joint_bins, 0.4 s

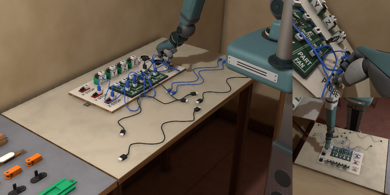R joints 4 66 95 -22 -21, 657 -43 49, 9 -22 -97, 98 21 4, 0, tips 16 36 124, 16 56 126, 7 45 63. Torso joints 836. Base. Camera -654 1175 867, 67 -56 -49, -65 -76 -1

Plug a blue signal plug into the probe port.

129 130 125 130 135 0 128 128 127 128 128 128 128 128 128 128 128 128 128
